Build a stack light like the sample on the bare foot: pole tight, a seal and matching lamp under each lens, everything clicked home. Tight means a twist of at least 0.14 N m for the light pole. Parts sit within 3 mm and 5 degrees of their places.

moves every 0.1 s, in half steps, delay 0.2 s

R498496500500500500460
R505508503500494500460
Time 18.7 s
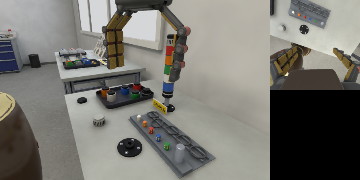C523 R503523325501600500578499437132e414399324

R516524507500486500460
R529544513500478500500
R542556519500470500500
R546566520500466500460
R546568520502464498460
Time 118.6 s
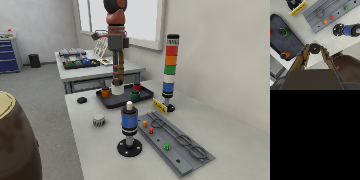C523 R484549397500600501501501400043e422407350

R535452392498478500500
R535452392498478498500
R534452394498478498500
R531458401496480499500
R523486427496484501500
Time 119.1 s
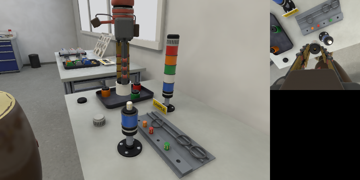C523 R491539373500600502518502402043e418403339

R515516457
R505524483498496500500
hold
R498496498
hold
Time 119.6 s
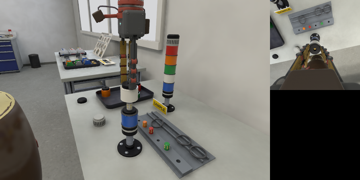C523 R497538357499600500529500404043e419402334

hold
hold
hold
R494496503
hold
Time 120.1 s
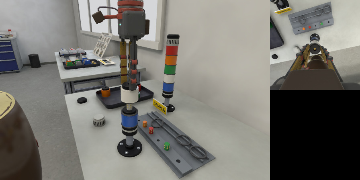C523 R497537357500600500529500404043e419402334

R494496501
hold
hold
R498516498
R498536498
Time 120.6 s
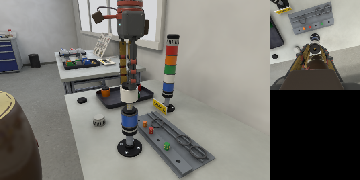C523 R496537357500600500529500404043e419402334

R498546498
R500538500
R500530500
R496526499
R496526499
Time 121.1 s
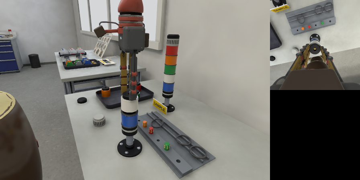C523 R497547357499600500529500404043e425405336

R496528499
R498528498
hold
hold
R498508498
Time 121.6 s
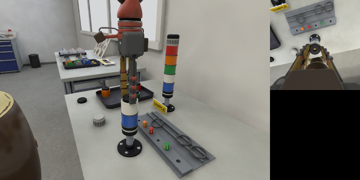C523 R496549357500600500530500404043e426406336

R498496498
R498492498
hold
hold
R498492498500500500510
